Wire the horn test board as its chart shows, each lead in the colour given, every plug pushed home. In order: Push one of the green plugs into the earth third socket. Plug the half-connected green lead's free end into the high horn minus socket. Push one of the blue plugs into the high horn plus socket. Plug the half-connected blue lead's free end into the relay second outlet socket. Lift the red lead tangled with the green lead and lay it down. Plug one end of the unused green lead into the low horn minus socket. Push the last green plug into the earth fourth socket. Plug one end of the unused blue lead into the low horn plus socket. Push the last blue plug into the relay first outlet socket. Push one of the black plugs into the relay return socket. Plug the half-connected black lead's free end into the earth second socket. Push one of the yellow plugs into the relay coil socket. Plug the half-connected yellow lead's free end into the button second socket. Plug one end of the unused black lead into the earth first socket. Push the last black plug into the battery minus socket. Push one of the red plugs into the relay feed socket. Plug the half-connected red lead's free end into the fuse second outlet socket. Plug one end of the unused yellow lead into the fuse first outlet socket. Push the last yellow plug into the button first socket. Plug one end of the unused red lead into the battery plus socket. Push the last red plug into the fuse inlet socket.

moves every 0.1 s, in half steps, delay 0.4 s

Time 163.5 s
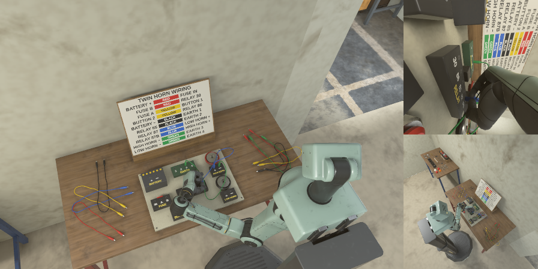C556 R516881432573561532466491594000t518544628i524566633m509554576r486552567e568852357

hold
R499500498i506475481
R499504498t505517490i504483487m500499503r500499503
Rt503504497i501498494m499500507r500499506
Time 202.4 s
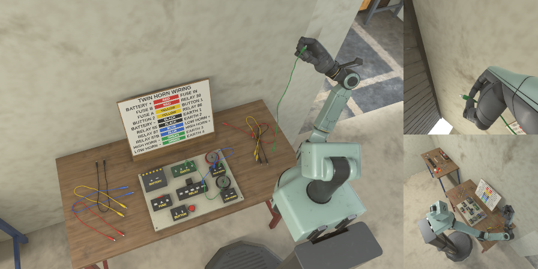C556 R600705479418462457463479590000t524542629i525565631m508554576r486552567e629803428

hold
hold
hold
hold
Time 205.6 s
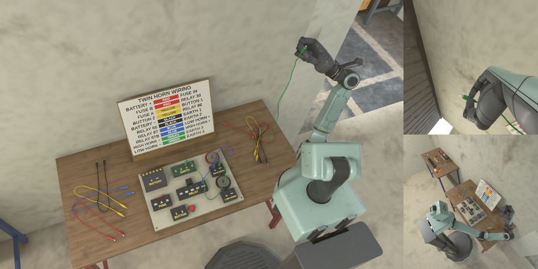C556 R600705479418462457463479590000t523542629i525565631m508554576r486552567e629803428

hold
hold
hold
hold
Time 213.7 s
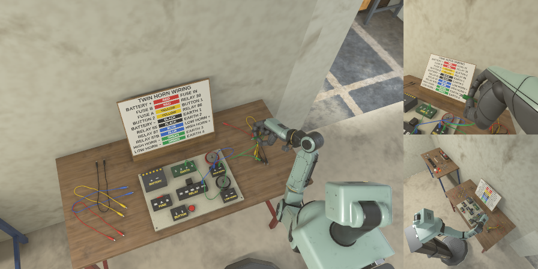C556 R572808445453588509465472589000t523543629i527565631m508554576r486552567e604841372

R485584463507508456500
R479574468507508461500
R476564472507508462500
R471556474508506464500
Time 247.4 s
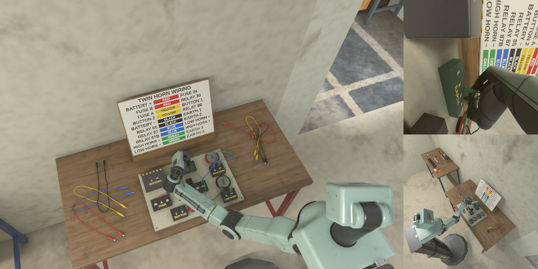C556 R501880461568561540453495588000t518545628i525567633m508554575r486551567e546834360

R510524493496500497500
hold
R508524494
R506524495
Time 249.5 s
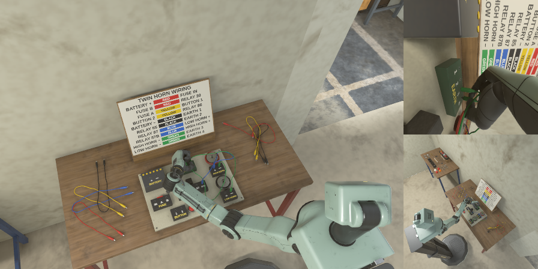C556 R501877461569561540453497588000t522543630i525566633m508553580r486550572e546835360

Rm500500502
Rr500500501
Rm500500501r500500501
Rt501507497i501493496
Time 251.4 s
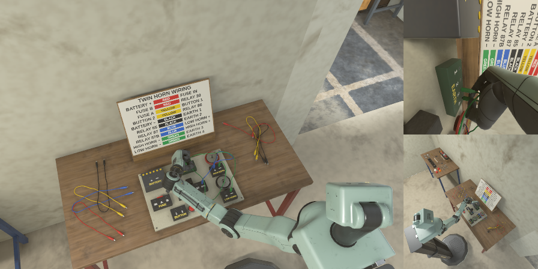C556 R501879461570561538453499588000t519545629i524567633m508554576r486551568e545833361

R504514495
hold
Rt507523486
R503510496t506516490i504482486m500500503r500499502
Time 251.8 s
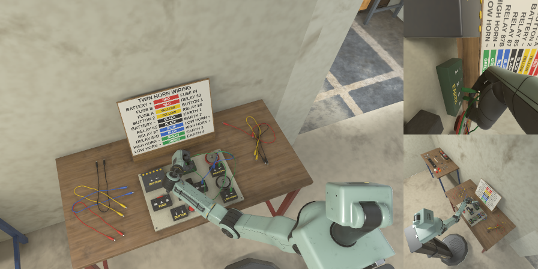C556 R501879461570561538453499588000t519545628i524567633m508554575r486551568e545834361

R502504499t504503497i501497494m500499507r500499506
Rt503493500i499508497m500499512r500496509
Rt503491501i499510498m500499510r500497508
Rt502491502i499510500m500498505r500499506
Rt501496501i500504501m500500503
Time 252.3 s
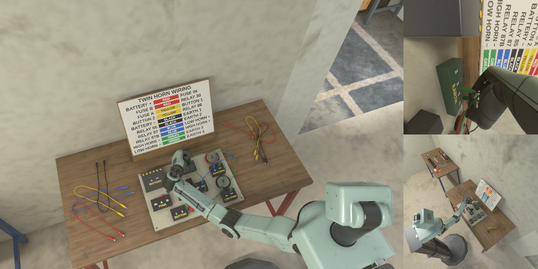C556 R501879461570561538453499588000t519545628i525567633m508554577r486551569e545834361

R497496499t500499500i500500501
R495492498t500501500
R488482495497500504500i500499500
R484470490497500506500
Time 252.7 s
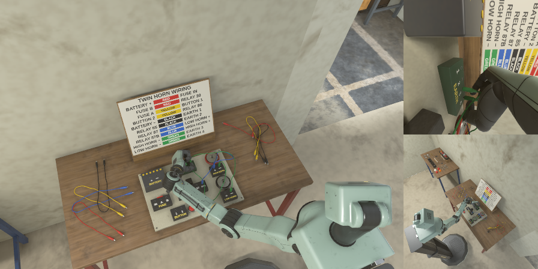C556 R501879461570561538453500588009t522536629i524577630m508551588r487548579e545834361

R481456490495500512500
R480450488492500515500
R485458492493500513500
R488472495496500509500
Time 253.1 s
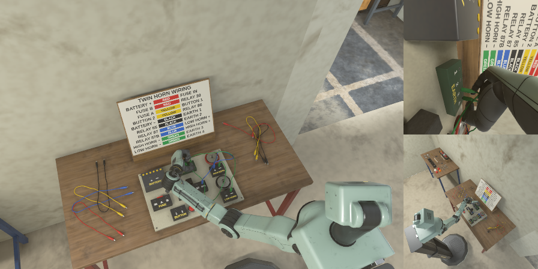C556 R499877460569562537452500588009t522536629i524577631m508552590r487548579e545833361

R495486498
hold
hold
R505510502501500497500
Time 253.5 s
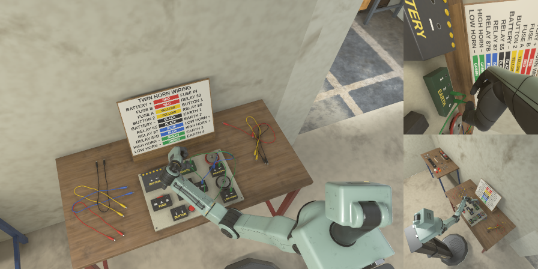C556 R495868457563570534452500588009t522536629i524577631m508552590r487548579e545833361

R509520504503500494500
R515532508505500488500
R519538510508500485500
R522536511507500487500
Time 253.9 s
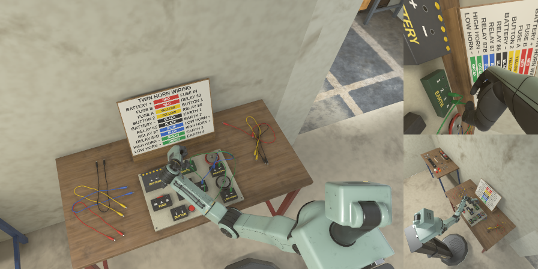C556 R495867457562571534452500588009t522536629i524577631m508552590r487548579e545833361

R521528510504500491500
R515516508
R510508506502500499500
hold
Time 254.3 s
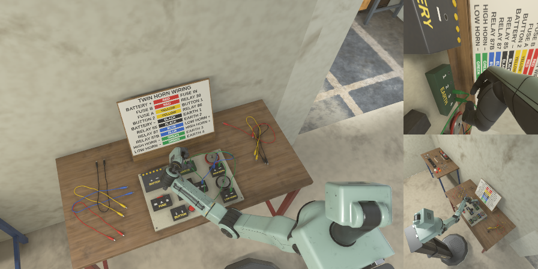C556 R499874459568563537452500588009t523536629i524577631m508552590r487548579e545833361

hold
hold
Rt500502500i500496500
Rt500504500i501495500
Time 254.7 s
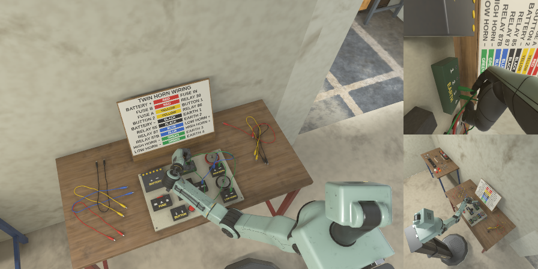C556 R502877461570561538453500588009t523536629i524577631m508552590r487548579e546834361

Ri501495500
Ri501495500
Rt500502500i500495500
Rt500503500i500495500
Rt499504500i500495500
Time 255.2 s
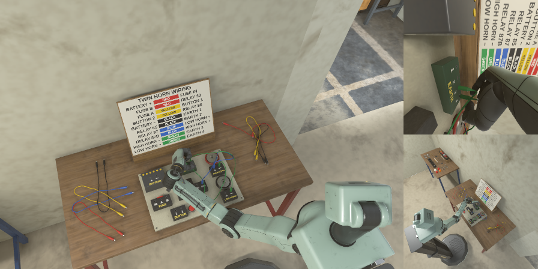C556 R501877461570561538453500588004t523539629i524573631m508552590r487548579e546834361

Rt499504500i500498500
Rt500500499
Rt501504497i501495497m500500499r500500499
Rt501504498m500500498r500500498
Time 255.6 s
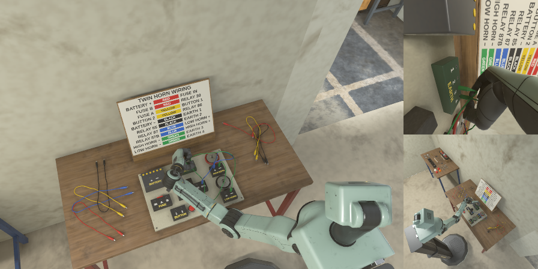C556 R501877461570561538453500588000t523542629i525567631m508552590r487548579e546834361

Ri501494497m500500497
Rm500500497r500501498
Rt500506498i501493497r500501498
Rt501506497m500500498
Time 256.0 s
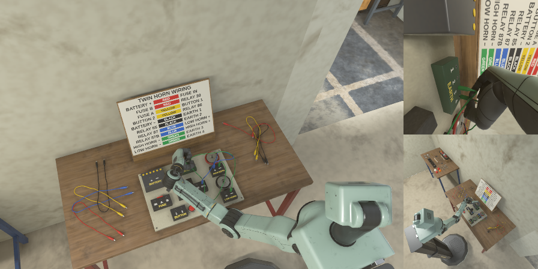C556 R501877461570561538453500588000t522543629i525566631m508552589r487548579e546834361

Rt501507497i502492496r500500498
hold
R500504500t501509496i502491495m500500499
R500508500
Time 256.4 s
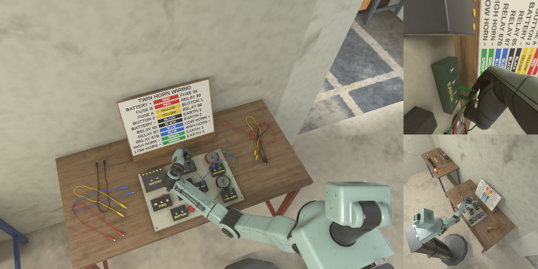C556 R501876461570561538453500588000t522543629i525565632m508552585r486549576e546834361

R499512498t501510495i501490494m500500498r500500499
R503514496
R505518497t502511495i502489494
R506520499
R504522500t503512494i503488493m500500499r500501499
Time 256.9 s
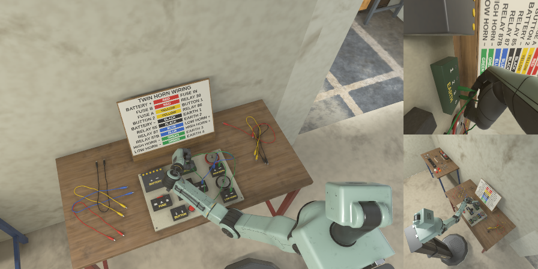C556 R501876461570561538453499588000t522543629i525566632m508552584r487549575e545834361

R502524499
R501520497t504513494i501486492
R503518494
Rt506514493i496486492m500501499r500500499
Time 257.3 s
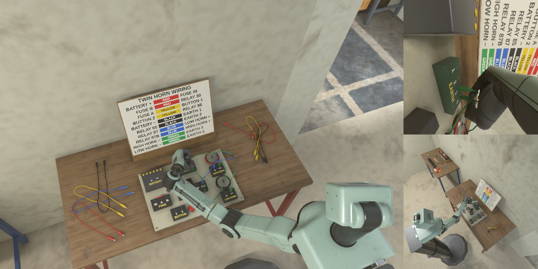C556 R502878461570561538453499588000t520544629i525566631m508552583r487549574e546834361

Ri498485491
R507512501t507515492i499484490m500500499r500500499
Ri501482489m500500499r500500499
Rt505517491
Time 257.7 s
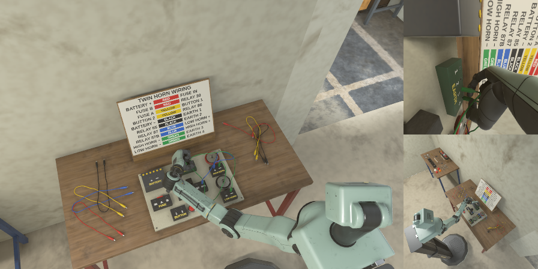C556 R501879461570561538453499588000t517544629i529566632m508552582r486550573e546834361

hold
Rt505518490i504481488m500500499r500500499
Ri504480487
Rt505519489
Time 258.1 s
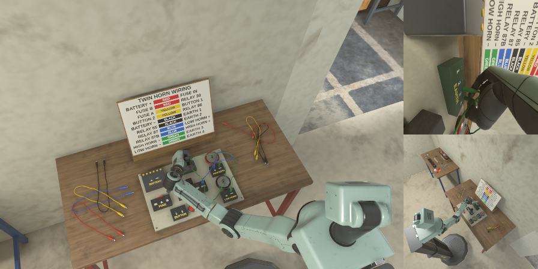C556 R501880461570561538453499588000t520543629i525567632m508553580r487550572e546834361

R504504498
R502502499t504513492i503486490m500500502r500500501
Rt503502497i501499495m500501504r500499506
R500502500t502493501i499508498m499500507r500498508
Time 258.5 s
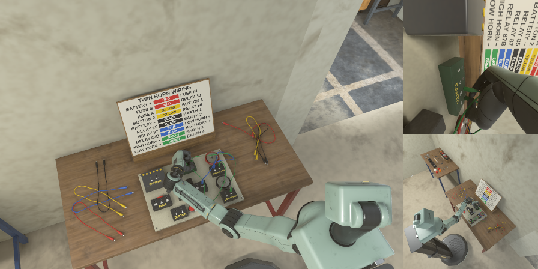C556 R501880461570561538453500588000t520544629i524567633m508553579r487550571e546834361

Rt501491501i497509498m499500508r500499507
Ri497509500m500500508
R500502500t500497500i499503500m500500507
R497500499m500500506
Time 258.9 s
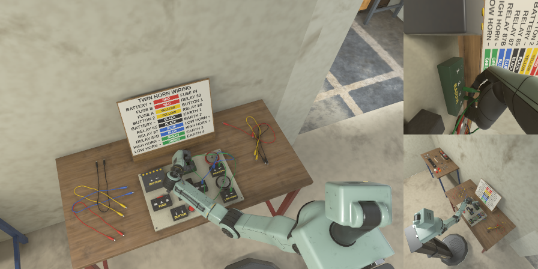C556 R502880461570561538453500588000t522544627i526568631m508553582r487549574e546834361

R495494498
R488482495497500504500m500501502
R483468493497500506500
R479452490494500510500m500500499
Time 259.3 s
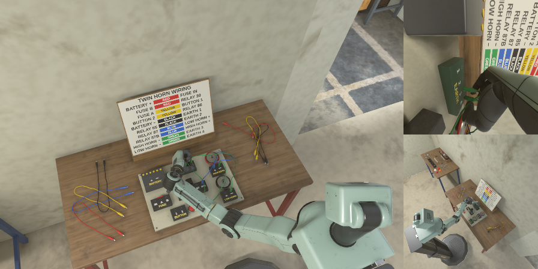C556 R501880461570561538453500588009t522536629i523577630m508552591r487549579e546834361

R480446488491500514500m500499498
R485456492493500513500m500499497
R491470496496500509500m500500498
R495486498
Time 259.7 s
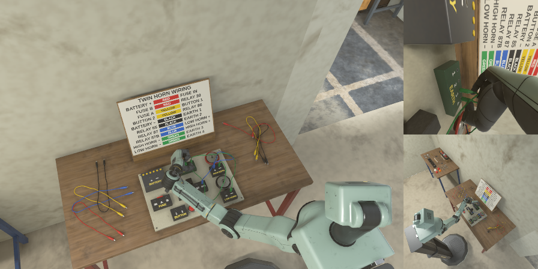C556 R498875459568564537453500588010t522536629i524577630m508553593r487549579e545834361

R497496499
Rm500500499
hold
R503502501
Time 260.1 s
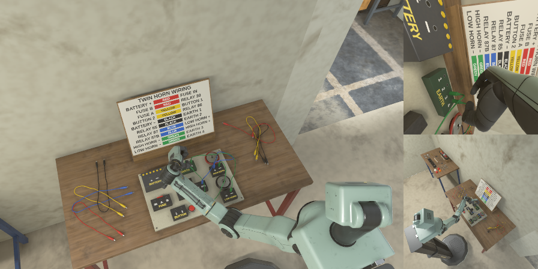C556 R495867458562571534452500588009t522536629i524577630m508552590r487549579e545833361

R505508502501500497500
R507518505503500494500
R513532507507500487500
R518542509508500485500
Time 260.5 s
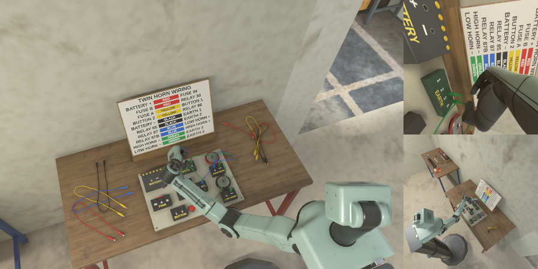C556 R495867457562571534452500588009t522536629i524577630m508552589r487549579e545833361

R521538510507500487500
R519528510505500493500
R515518508503500496500
R510508506
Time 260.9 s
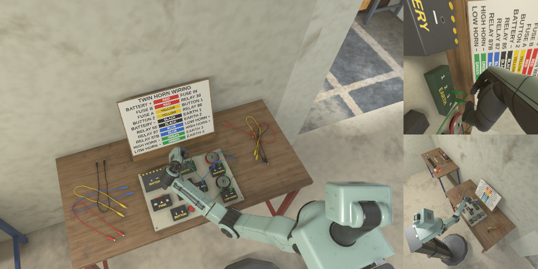C556 R498873459568564536453500588009t522536629i524577630m508552589r487549579e545833361

hold
hold
hold
R502500499t500503500i500497500
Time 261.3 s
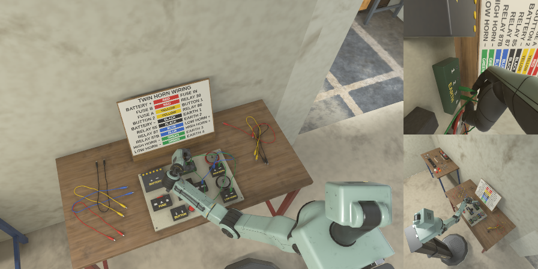C556 R501877461570561538453500588009t522536629i524577630m508552589r487549579e546834361

Rt500505500i501496501
Ri501495500
Ri501495500
Ri500495500
Rt500502500i500495500
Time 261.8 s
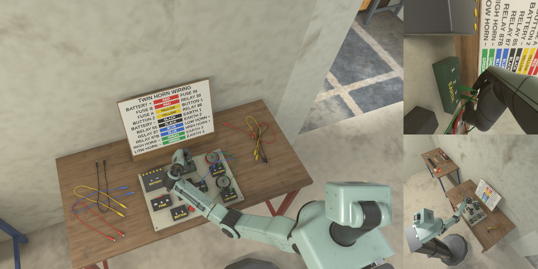C556 R502877461570561538453500588005t523539629i524574631m508552589r487549579e546834361

Rt499503500i500495500
Rt500504500i500499500
Rt500504500i500501500
Rt500504500
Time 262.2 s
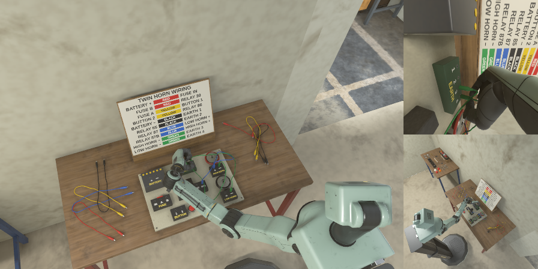C556 R502877461570561538453500588000t523541629i524568631m508552589r487549579e546834361

Rt501503498i501495498
Rt502511493i503487493m500500497r500500497
Rt502516490i503482489m500500496r500500496
Rm500500496
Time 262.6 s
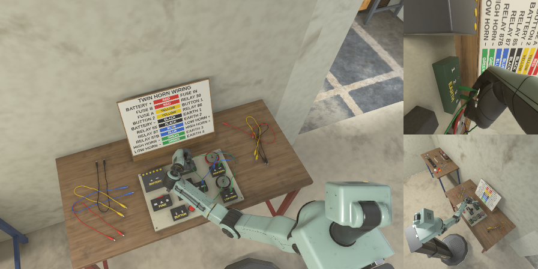C556 R502877461570561538453500588000t522545629i525568631m508552589r487549579e546834361

Rt503519488i502480487m500500496r500500497
Rt503521486i502479485m500500496r500500497
Rt505522485i504477484m500500496r500500497
Rm500500496r500501497
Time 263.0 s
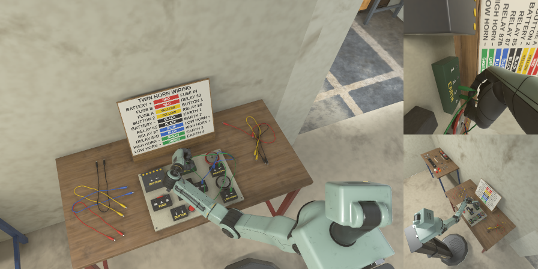C556 R502877461570561538453500588000t522545629i527567631m508552585r487549576e546834361

R501502502m500500496r500501497
R501506502
R502510499i505478484m500501497r500501497
R501512497
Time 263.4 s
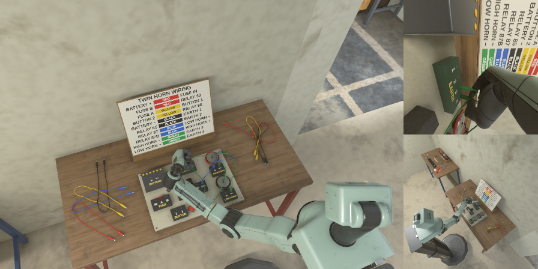C556 R502877461570561538452500588000t521545629i524567632m508552580r487549572e546834361

R500516496
R503520496t505522486m500501499r500501499
R505522497
R508524498
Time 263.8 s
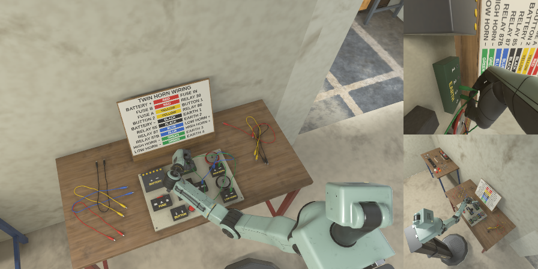C556 R502877461570561538452500588000t521546629i524567632m508553576r487550569e546834361

R506528499
R504528498
R504530495
R503530494
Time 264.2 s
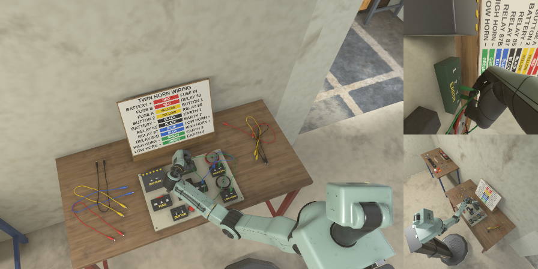C556 R502878461570561538453499588000t521546627i524568632m508554575r486551568e546834361

hold
hold
R504528495
hold
hold
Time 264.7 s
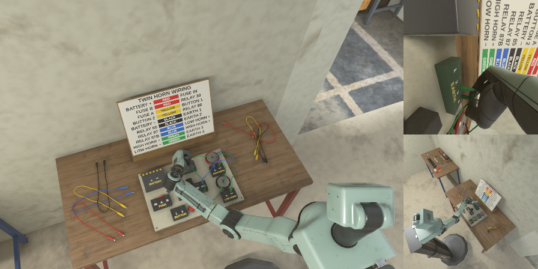C556 R501878461569561539453498588000t520547627i524569632m508554575r486551568e546834361

R504518498t503510495i503487492
R502510499t500499500i500499500
R502508499i500501500
Rt500499500
R502504499t500499500i500501500
Rt500498500i500501500
R499496498t500495500i499505499m500500501r500500501
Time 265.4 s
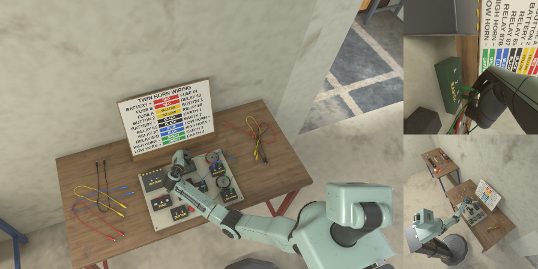C556 R501878461570561538453499588000t520547627i524569632m508554575r486551568e546834361

R494492497t501492501i499509498m500499506r500498505
R488482495499500503500i499507498m500499507r500499506
R485470492497500506500t502496501i500502499m500500507r500499507
R481458490493500513500t501498501i500498500m500500507r500499506
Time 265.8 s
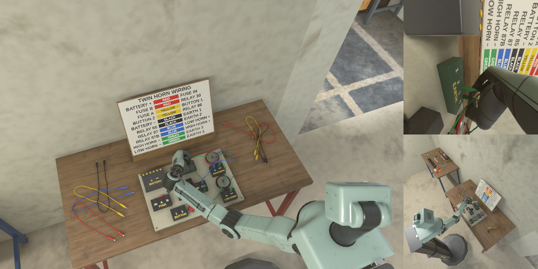C556 R502879460570561538453500588000t520545627i524571632m508554575r486551568e546834361

R478452489492500515500m500499506r500499505
R484460490493500513500m500499505r500499503
R490474494496500509500m500500502
R495488498m500500501r500500501
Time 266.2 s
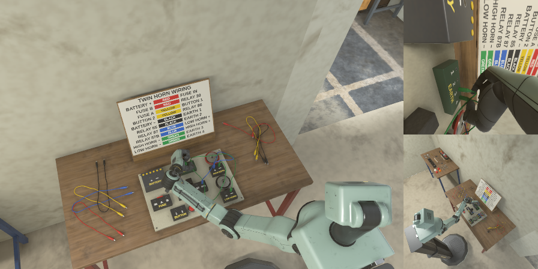C556 R499874459568564537452500588009t522537628i523578630m508553583r487550575e545834361

hold
hold
hold
R499490494498498501500
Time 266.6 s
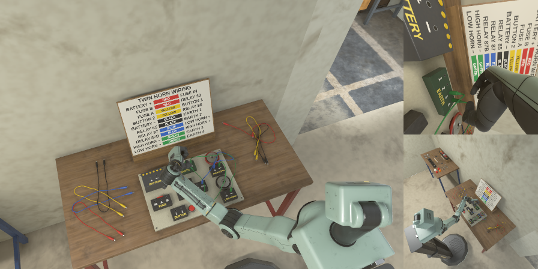C556 R495867457562571534452500588009t522536628i523577631m508552589r487548579e545834361

R498478488497494504500
R494464476497486506500
R491454464495480507500
R488452450492472511500
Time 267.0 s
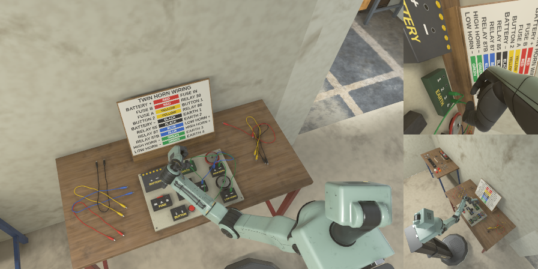C556 R495866457562571534452500588009t522536628i523577631m508552589r487549580e545834361

R485460436489464513500
R482476426485458515500
R479488421483456515500
R477496417482454514500
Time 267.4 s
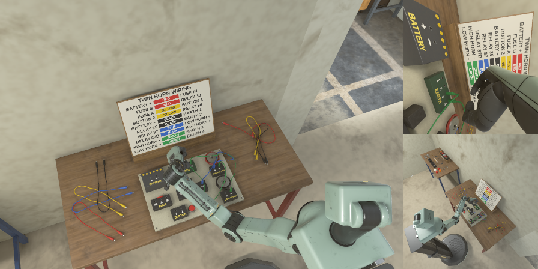C556 R492857449551576540439500579009t522536628i523577631m508552589r487549580e550838356

R476500415479452511500
R476502415476450510500
R476502418476450510500
R475504416474452507500
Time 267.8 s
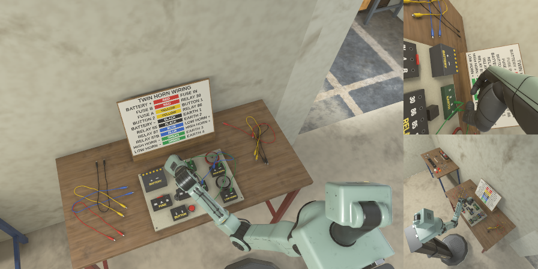C556 R487853432528585544416499555009t522536628i523577631m508552589r487549580e559844349

R474502415473452505500
R475502414474452502500
R476504415473450500500
R475502416474450498500
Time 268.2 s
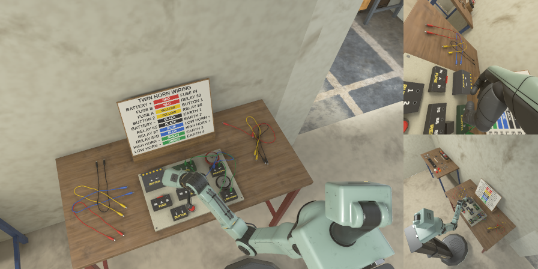C556 R481854413507593536402500520009t522536628i523577631m508552589r487549580e564847347

R475502416473450496500
R474506415474452493500
R472512415475452491500
R472522415476452488500
